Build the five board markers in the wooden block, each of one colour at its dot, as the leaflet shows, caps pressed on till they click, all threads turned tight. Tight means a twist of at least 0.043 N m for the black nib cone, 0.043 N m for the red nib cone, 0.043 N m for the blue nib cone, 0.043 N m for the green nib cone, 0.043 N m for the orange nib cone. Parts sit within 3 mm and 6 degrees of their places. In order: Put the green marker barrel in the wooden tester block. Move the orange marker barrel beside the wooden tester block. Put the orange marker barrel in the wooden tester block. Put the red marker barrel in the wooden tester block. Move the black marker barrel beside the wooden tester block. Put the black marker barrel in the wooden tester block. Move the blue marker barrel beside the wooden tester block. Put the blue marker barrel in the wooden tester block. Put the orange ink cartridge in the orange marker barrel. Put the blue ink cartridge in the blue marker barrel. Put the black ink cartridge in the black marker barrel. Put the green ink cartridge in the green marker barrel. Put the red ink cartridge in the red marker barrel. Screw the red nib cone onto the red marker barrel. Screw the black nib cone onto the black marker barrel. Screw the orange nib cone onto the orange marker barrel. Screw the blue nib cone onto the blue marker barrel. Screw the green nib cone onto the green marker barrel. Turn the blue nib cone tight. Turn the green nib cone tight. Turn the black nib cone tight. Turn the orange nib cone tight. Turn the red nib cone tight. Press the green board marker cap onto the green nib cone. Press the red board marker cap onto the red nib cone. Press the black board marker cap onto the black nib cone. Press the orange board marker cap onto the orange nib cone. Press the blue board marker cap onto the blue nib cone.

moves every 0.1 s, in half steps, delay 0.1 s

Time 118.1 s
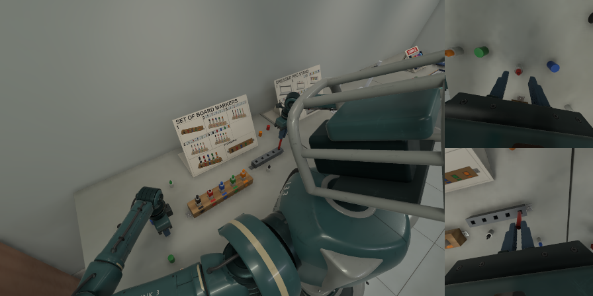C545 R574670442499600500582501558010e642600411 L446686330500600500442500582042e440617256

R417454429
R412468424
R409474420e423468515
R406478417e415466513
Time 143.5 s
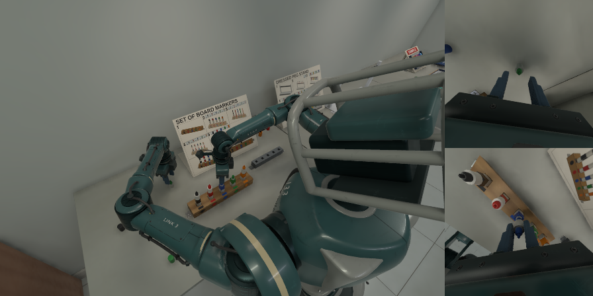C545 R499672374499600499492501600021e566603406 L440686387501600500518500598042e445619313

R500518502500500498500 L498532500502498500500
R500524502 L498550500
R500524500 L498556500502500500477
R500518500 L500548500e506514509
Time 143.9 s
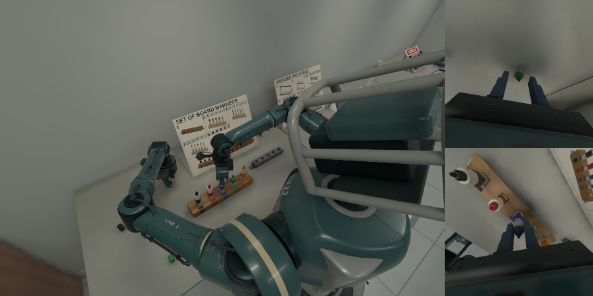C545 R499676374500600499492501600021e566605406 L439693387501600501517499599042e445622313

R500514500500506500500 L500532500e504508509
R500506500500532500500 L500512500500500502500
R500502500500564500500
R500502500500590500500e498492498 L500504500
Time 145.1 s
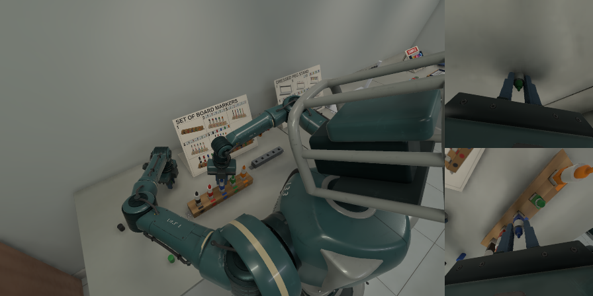C545 R499678374500600499599500489021e565604406 L440699387500600501517499599021e446625314

R498502502500614502500
R500502502500612502500e500486498
R500502502498614500500
R498502500498612500500
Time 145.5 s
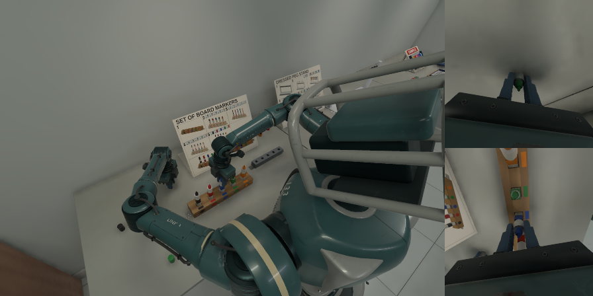C545 R499678374499600499559500419021e565602405 L440699387500600501517499599021e446625314

R498502500500614500500
R500502500500614500500
R500502500500614500500
R500502500500612500500e497484495
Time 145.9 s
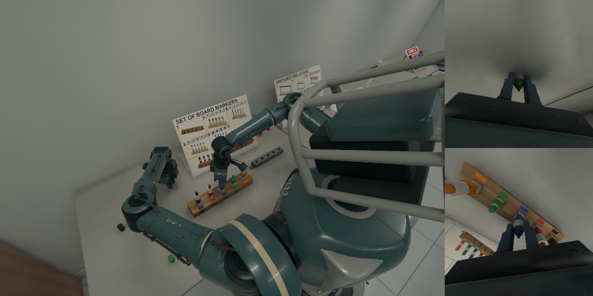C545 R499678374499600499480499402021e565600405 L440699387500600501517499599021e446625314

R498502500500614500500
R498502500500614500500
R498502502500612500500
R500502502500614500500
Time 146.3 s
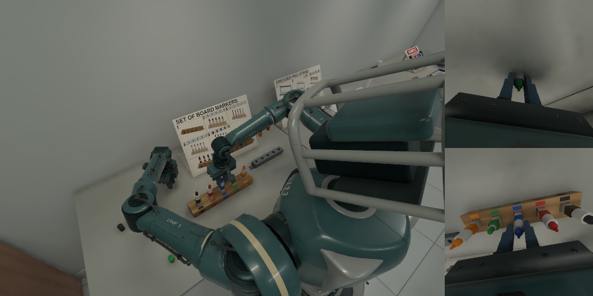C545 R499678374500600500414500448021e564597404 L440699387500600501517499599021e446625314

R500502500500614500500
R500502500500612500500e494482491
R498502500498610500500
R498502500498600500500
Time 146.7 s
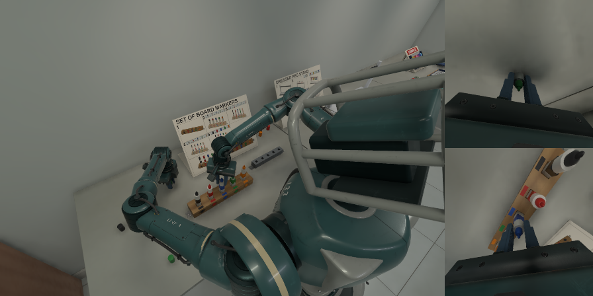C545 R499678374500600500404500529021e563594402 L440699387500600501517499599021e446625314

R498502500500582500500
R500502500500550500500
hold
hold
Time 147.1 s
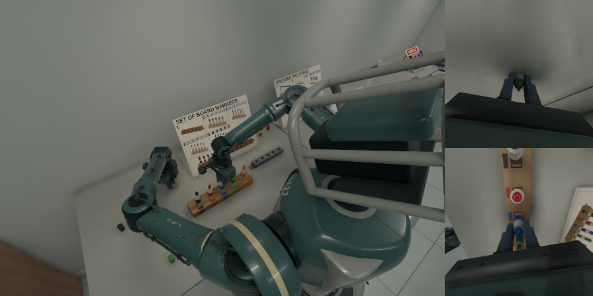C545 R499678374500600499429501570021e562592401 L440699387500600501517499599021e446625314

hold
R498502502500466500509
R498502502500428500500
R500502500500402500500
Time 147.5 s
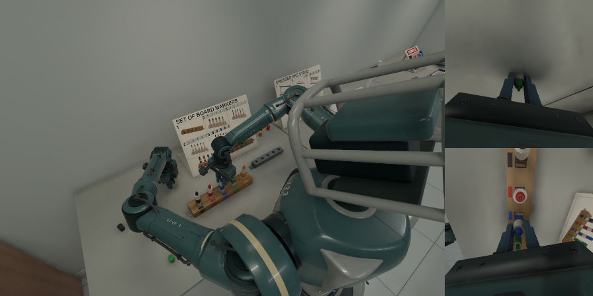C545 R499679374500600499419500558026e562592401 L440699387500600501517499599021e446625314

R500500500500386500500
R500500500500382500500
R498500500500380502500
R500500500500378502500
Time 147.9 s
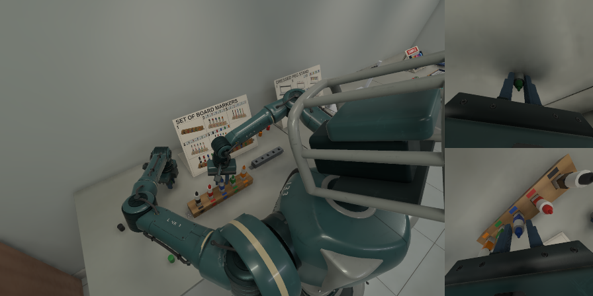C545 R499678374500600499402500480030e563596403 L440699387500600501517499599021e446625314

R500500502502380500500e503508504
R498502500502380500500
R498502498500380500500
R500500500500378500500
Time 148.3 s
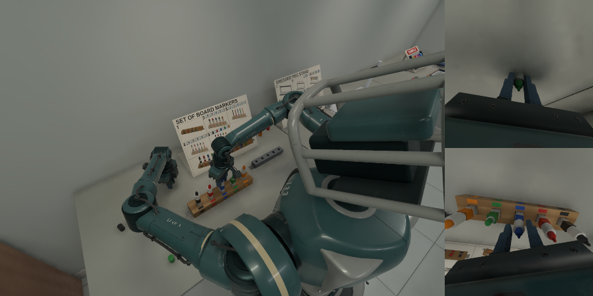C545 R499679374500600499454499411030e564599404 L440699387500600501517499599021e446625314

R500500502500380500500
R500500500500380500500
R500500500500380500500
R500500500500380500500
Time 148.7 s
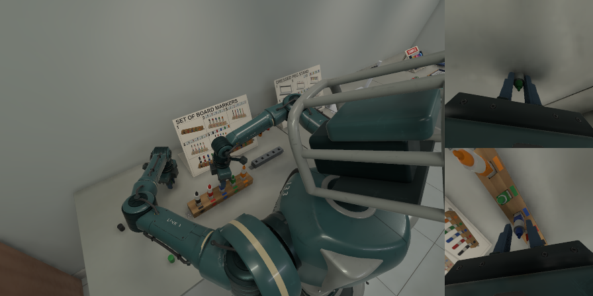C545 R499678374500600499540499408030e565602405 L440699388500600501517499599021e446625314

R500502500500380498500e498502498
R500502502502380498500
R498500500500380500500
R500500500500378500500
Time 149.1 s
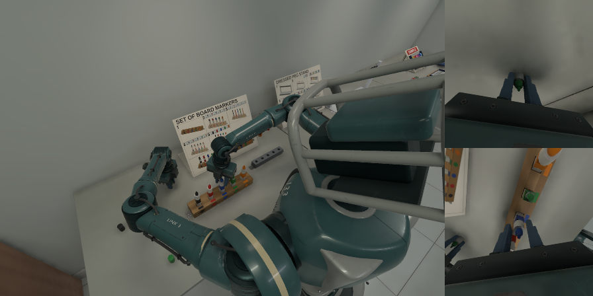C545 R499678374500600500596500473030e565603405 L440699387500600501517499599021e446625314

R500500502500382500500
R500500500500394500500
R498502500500414500489
R498502500500448500500
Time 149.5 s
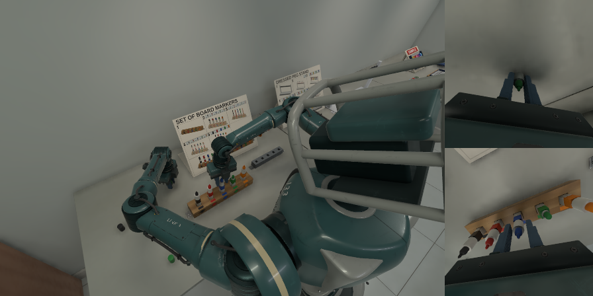C545 R499678374500600499586500551030e565605406 L440699388500600501517499599021e446625314

hold
R500500500
R500500500500506500500
R500500500500536500500
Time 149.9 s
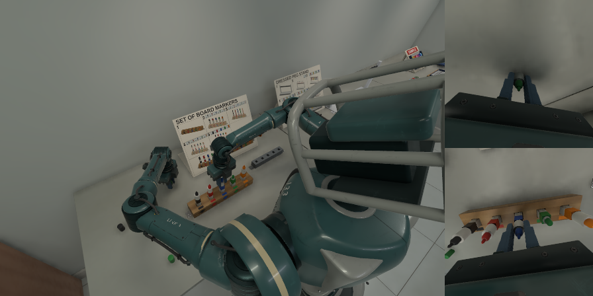C545 R499678374500600499578501563021e565606406 L440699388500600501517499599021e446625314

R500500500500570500500
R500500500500598500500
R500500500500612500500e497486496
R500500500500618500500
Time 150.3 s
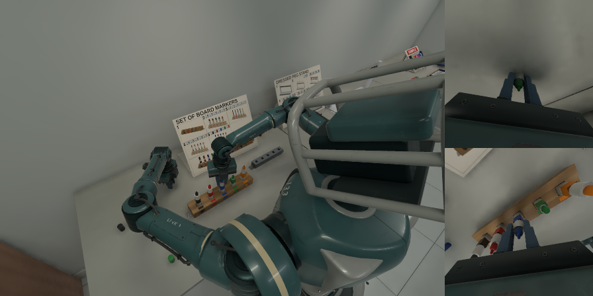C545 R499678374500600500599500512021e565605406 L440699388500600501517499599021e446625314

R498500500498620500500
R498500500498624500500
R500500500500624500500
R500500500500620500500
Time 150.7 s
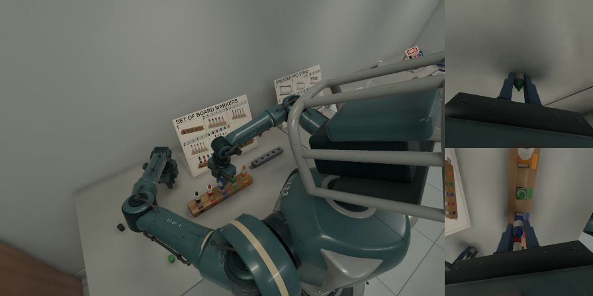C545 R499679374500600499572499431021e565603405 L440699388500600501517499599021e446625314

R498500500500622500500
R498500502500622500500e497486496
R498500500500622502500
R500500500500622502500
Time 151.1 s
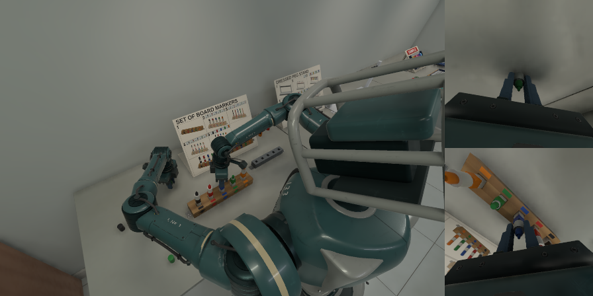C545 R499678374500600499492499400021e564601405 L440699388500600501517499599021e446625314

R500502500500624500500
R498502500500622500500e496480493
R498500500500622500500
R500500500500622500500
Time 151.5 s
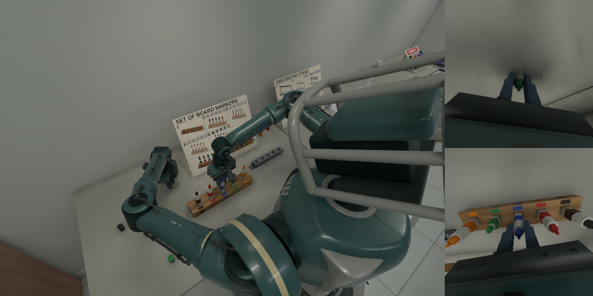C545 R499679374499600499417499444021e564598404 L440699388500600501517499599021e446624314

R500500500500624500500
R500500500500624500500
R498500500500618500500
R498500500498606500500
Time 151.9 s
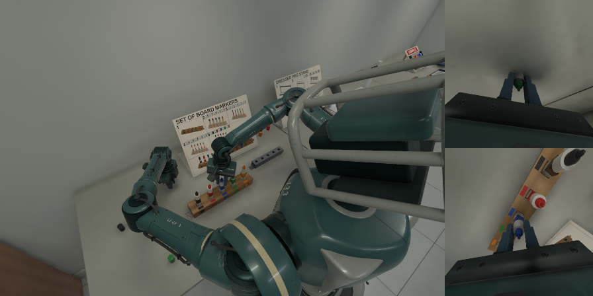C545 R499679374500600500405500530021e563594402 L440699388500600501517499599021e446625314

R498500500498586502500
R500500502500552500500
R500500500500514500509
R498500500500468500500
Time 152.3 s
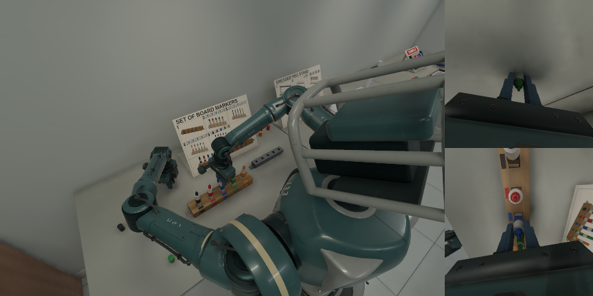C545 R499679374500600500431500573022e562592401 L440699388500600501517499599021e446625314

R500500500500432500500
R500500502500402500500
R500502502500388500500
R500502500500380500500
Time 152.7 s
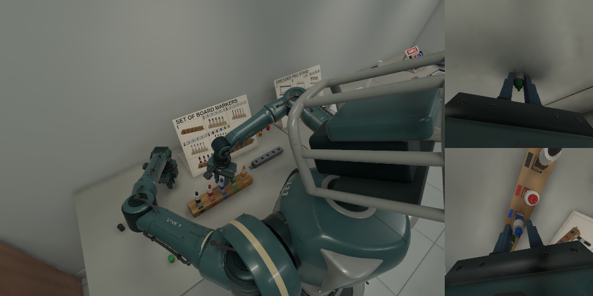C545 R499679374500600499404500527030e563594402 L440699388500600501517499599021e446625314

R500500500502378500500
R500500500502378500500
R500502500500378500500
R498502500500380500500e503508504
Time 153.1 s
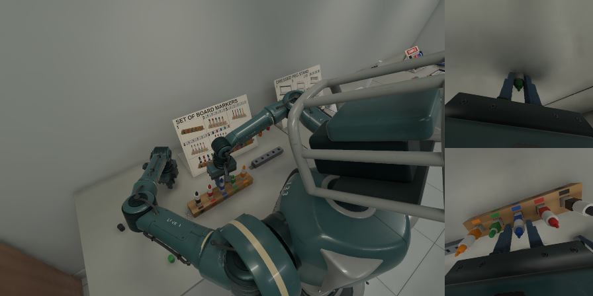C545 R499679374500600500419499442030e564598404 L440699388500600501517499599021e446625314

R498500500500378500500
R500500500500378500500
R500502502500378500500
R500500500500378500500
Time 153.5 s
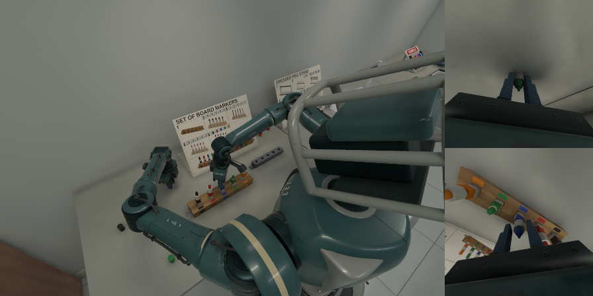C545 R499679374499600499495499400030e564600405 L440699388500600501517499599021e446625314

R500500500500380500500
R500500500500378500500
R500502500502376500500
R500500500502376500500
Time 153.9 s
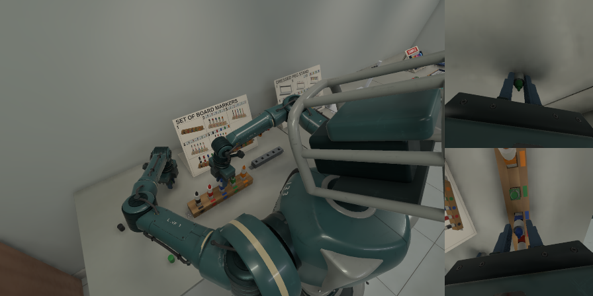C545 R499679374500600499574500432030e565603406 L440699388500600501517499599021e446625314

R500500500500376498500
R498500502500378498500e500502500
R498502502500382500500
R500502500500394500500
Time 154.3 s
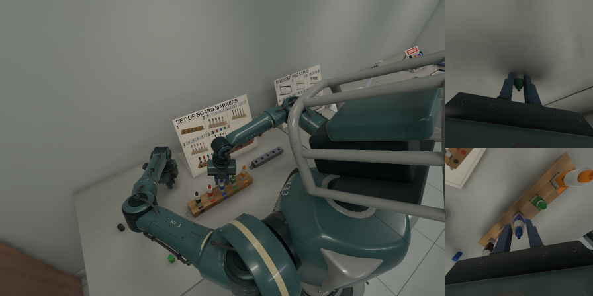C545 R499679374500600499599500516030e565605406 L440699388500600501517499599021e446625314

R502500500500414500500
R500500500500448500500
hold
hold
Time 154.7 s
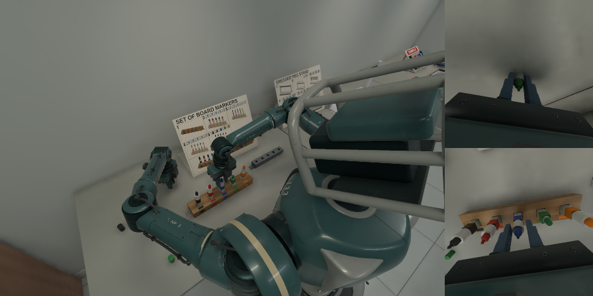C545 R499679374500600499578501563030e566606406 L440699388500600501517499599021e446625314

hold
R498500500500534500489
R500500500500572500500
R500500500500598500500
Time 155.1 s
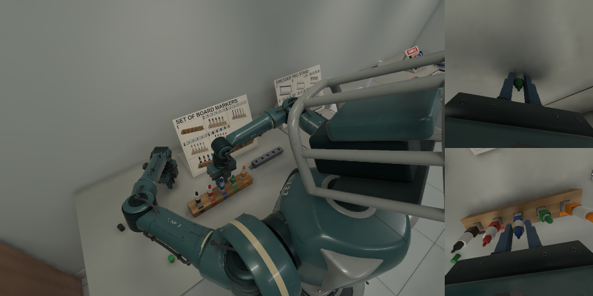C545 R499679374500600499587500549022e565606406 L440699388500600501517499599021e446625314

R500500500500612500500e497488496
R500500498500618500500
R500500498498622500500
R500500498498622500500
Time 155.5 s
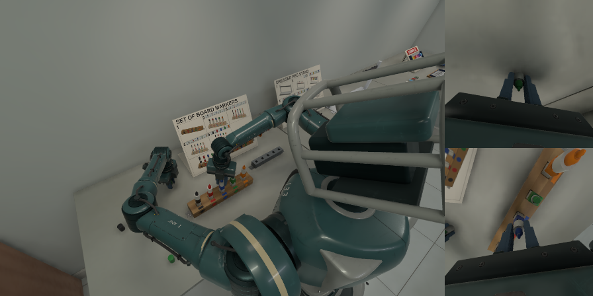C545 R499679373500600500596500471021e565604405 L440699388500600501517499599021e446625314

R498500500498622500500
R498500498500620500500
R498502498500620500500
R498502498500620500500e497486496
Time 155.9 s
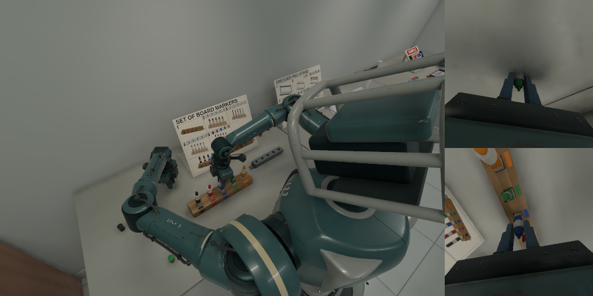C545 R499679373500600499537499407021e565603405 L440699388500600501517499599021e446625314

R498500500498620500500
R498500500498618500500
R498500500498620500500
R498500498500620500500
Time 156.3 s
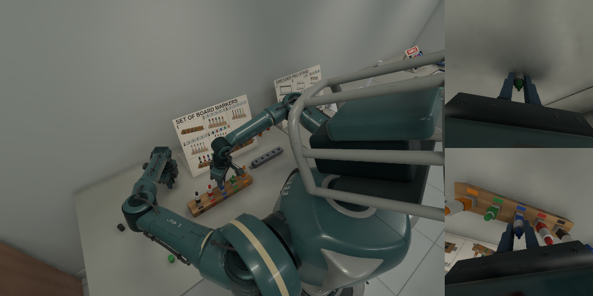C545 R498679373499600499452499412021e564600404 L440699388500600501517499599021e446624314

R498500500500622500500e494478491
R498500500498622500500
R498500502498622500500
R498500500500620500500
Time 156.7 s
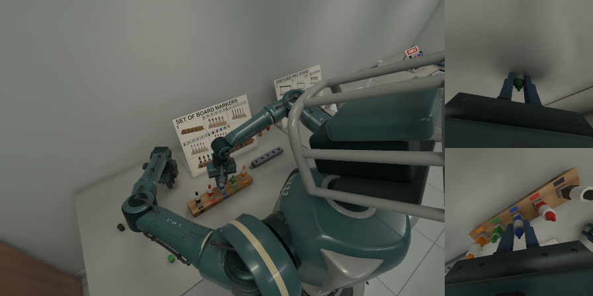C545 R498679373499600499402499482021e563596403 L440699388500600501517499599021e446625314

R498500500500618500500
R498500502500604502500
R500500502500586502500
R500500502500552500500
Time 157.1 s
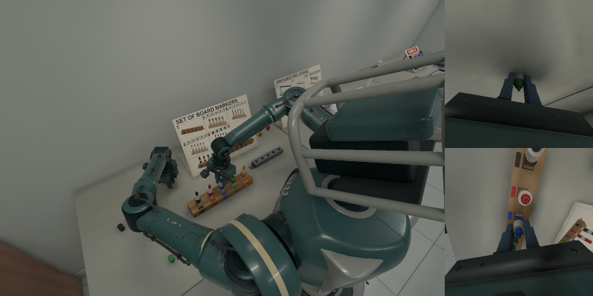C545 R498679374499600500419500559021e562593402 L440699388500600501517499599021e446625314

R498500502500514500509
R498500502500470500500
R500500500500436500500
R502502498500410500500
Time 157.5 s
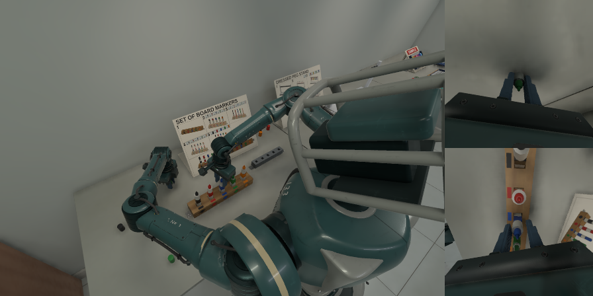C545 R498679374499600500419500558030e562593401 L440699388500600501517499599021e446625314

R500502498500396500500
R500500500500390500500
R502500500500390500500
R500502500500388500500
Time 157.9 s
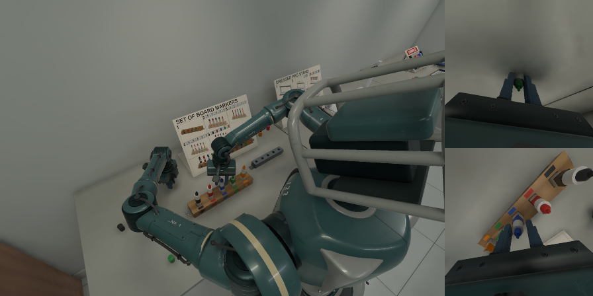C545 R498679373499600499401499486030e563596403 L440699388500600501517499599021e446624314

R500502502502388500500
R500500502502388500500
R500500500500388500500
R500502500500386500500
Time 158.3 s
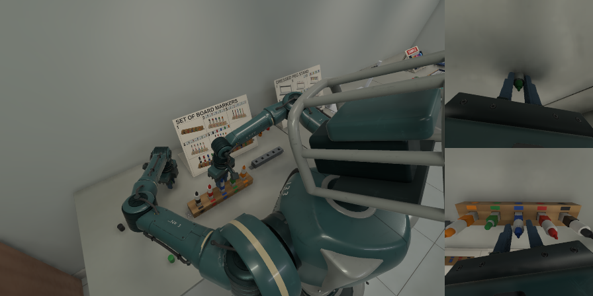C545 R499679374500600499443499418030e564599404 L440699388500600501517499599021e446624314

R498500500500388500500
R500500500500388500500e500502500
R500500500500388500500
R500500500500388500500
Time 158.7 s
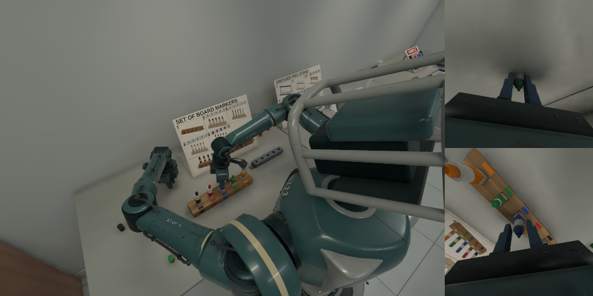C545 R499679374500600499521499402030e564602405 L440699388500600501517499599021e446625314

R500500500500388500500
R498502500500388500500
R500502500502388500500
R500500500502390500500
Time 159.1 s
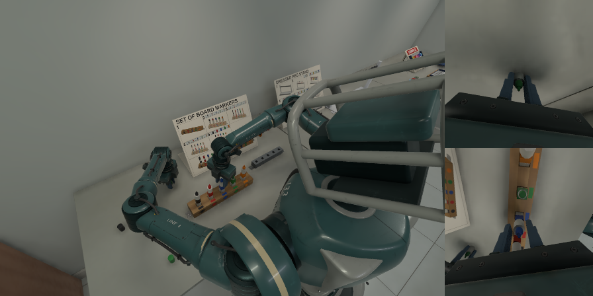C545 R498679374500600499586500449030e565604405 L440699388500600501517499599021e446625314

R500500500500388500500
R498500502500388500500
R500502502500390500500
R500500500500400498500
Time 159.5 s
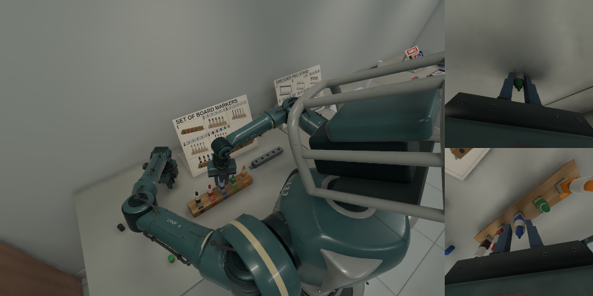C545 R498679374499600499596501528030e565605406 L440699388500600501517499599021e446625314

R500500500500418498486e498500498
R498500500500452500500
hold
hold
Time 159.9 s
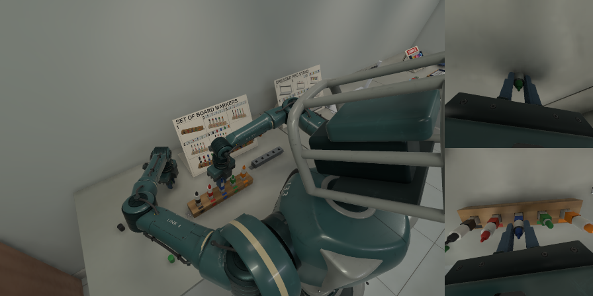C545 R499679374500600499572501570021e565606406 L440699388500600501517499599021e446625314

R500500500500506500500
R500500500500532500500
R500500500500564500500
R500502500500590500500
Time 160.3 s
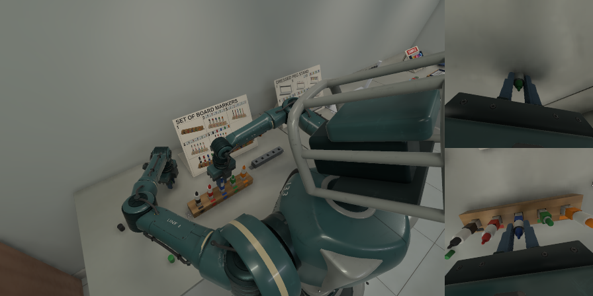C545 R499679374500600499582501557021e565606406 L440699388500600501517499599021e446625314

R500502500500604500500
R500500500500610500500
R498500500500612500500e497486496
R498500500498612500500
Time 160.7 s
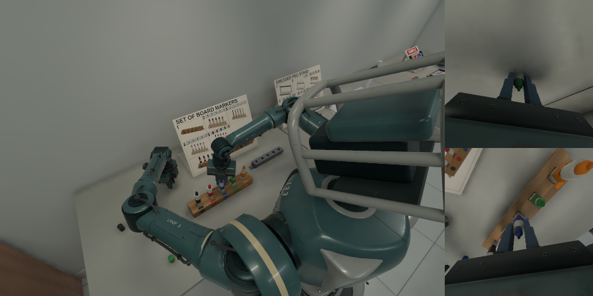C545 R499679374500600500599500485021e565605406 L440699388500600501517499599021e446625314

R498500500498612500500
R500500498500610500500
R500500498500612500500
R500500498500614502500
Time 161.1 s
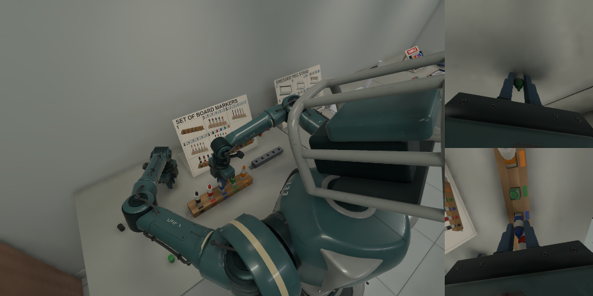C545 R499679374501600499557499418021e564603405 L440699388500600501517499599021e446625314

R498500500500614502500
R498500500498612500500
R498502500498612500500e497488496
R498502500500612502500
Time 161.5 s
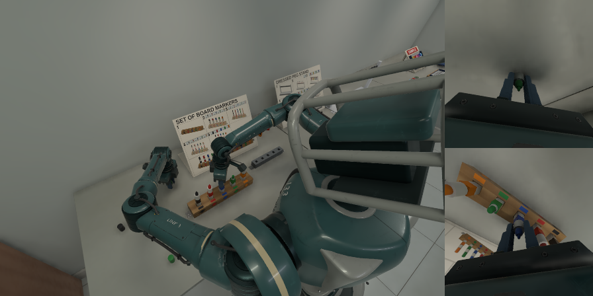C545 R499679374500600499478499403021e564602405 L440699388500600501517499599021e446625314

R498500498500610500500
R498500500500612500500
R498500500498612502500
R500500500500612502500
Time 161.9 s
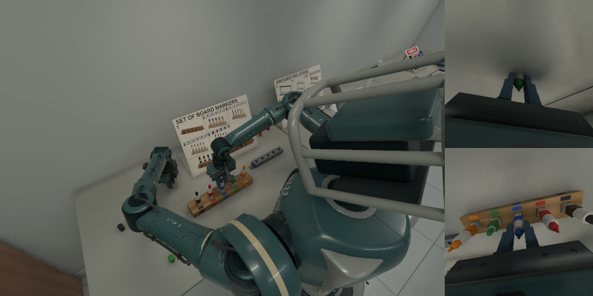C545 R499679374500600499414500450021e563599404 L440699388500600501517499599021e446625314

R498500500500614500500
R498500500498612500500e496480493
R498500500498608502500
R498500500500598502500
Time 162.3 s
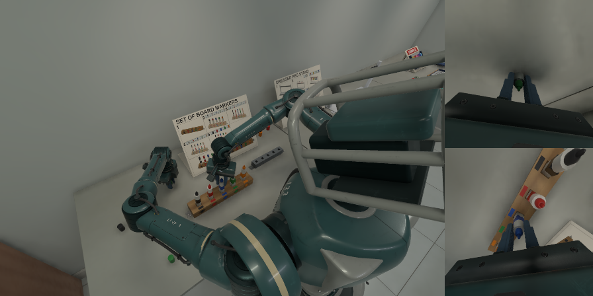C545 R499679374500600499404500529021e563596403 L440699388500600501517499599021e446625314

R498500500500582500500
R498500500500550500500
hold
hold
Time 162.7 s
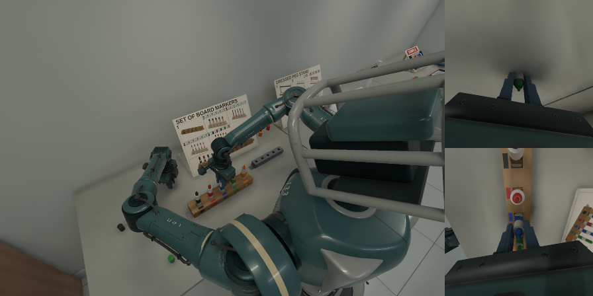C545 R499679373500600499429500570021e562593401 L440699388500600501517499599021e446625314

hold
R498500502500500502521
hold
hold
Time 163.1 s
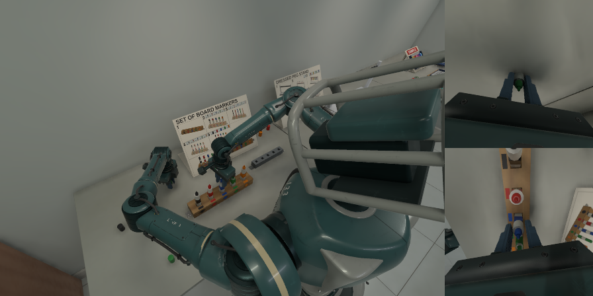C545 R498679374499600499429500570031e562593401 L440699388500600501517499599021e446625314

hold
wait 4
R500492500500498500500
R500478500500492500500
R502460502500470498500
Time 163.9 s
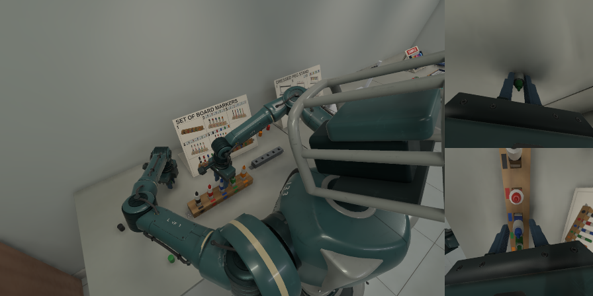C545 R499679374499600500428500570042e563592401 L440699388500600501517499599021e446625314

R505448503500436498500
R513448512500410500500
R527454523500398500500
R538462535500394500500
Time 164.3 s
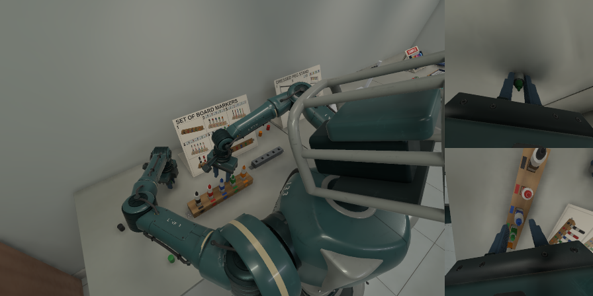C545 R500669375499600499406500535042e566589403 L440699388500600501517499599021e446625314

R545470540500394498500
R547478542500392498500
R547484540500394500500
R547486542500394500500
